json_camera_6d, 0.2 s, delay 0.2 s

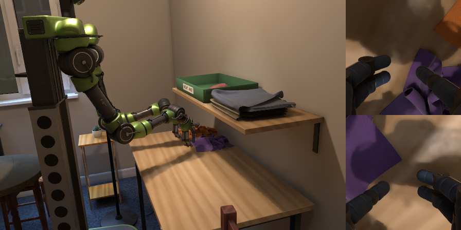R 107 161 1678, 25 92 31, -51 39 -77, 34, tips 0 -26 145, 12 25 146, -12 25 147. L 62 126 1813, 25 92 31, 76 -38 52, 31, tips 0 24 146, 12 -24 146, -12 -23 146. Base. Camera 670, -6 -96 -27
{"right": {"position": [0.107, 0.161, 1.678], "rotation": [0.826, -0.033, -0.562, -0.506, 0.394, -0.767], "gripper": 0.034, "thumb": [0.000, -0.026, 0.145], "index": [0.012, 0.025, 0.146], "middle": [-0.012, 0.025, 0.147]}, "left": {"position": [0.062, 0.126, 1.813], "rotation": [-0.598, -0.103, 0.795, 0.762, -0.380, 0.524], "gripper": 0.031, "thumb": [0.000, 0.024, 0.146], "index": [0.012, -0.024, 0.146], "middle": [-0.012, -0.023, 0.146]}, "base": [0.000, 0.000, 0.000]}

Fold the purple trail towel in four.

{"right": {"position": [0.138, 0.164, 1.693], "rotation": [0.812, 0.033, -0.583, -0.559, 0.334, -0.759], "gripper": 0.028, "thumb": [0.000, -0.023, 0.145], "index": [0.012, 0.022, 0.146], "middle": [-0.012, 0.022, 0.147]}, "left": {"position": [0.092, 0.131, 1.824], "rotation": [-0.546, -0.150, 0.824, 0.820, -0.294, 0.490], "gripper": 0.019, "thumb": [0.000, 0.019, 0.145], "index": [0.012, -0.019, 0.146], "middle": [-0.012, -0.018, 0.146]}, "base": [0.000, 0.000, 0.000]}
